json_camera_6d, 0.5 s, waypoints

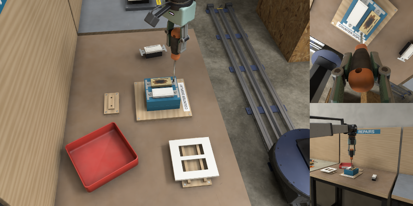R 61 -170 759, 1 63 78, -70 -55 46, 32. Base. Camera 700, 0 -63 -77
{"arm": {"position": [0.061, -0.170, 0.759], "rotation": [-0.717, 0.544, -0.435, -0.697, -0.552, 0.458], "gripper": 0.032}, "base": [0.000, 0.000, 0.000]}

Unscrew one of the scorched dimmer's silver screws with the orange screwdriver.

{"arm": {"position": [0.061, -0.169, 0.761], "rotation": [0.580, 0.634, -0.511, -0.815, 0.450, -0.366], "gripper": 0.000}, "base": [0.000, 0.000, 0.000]}
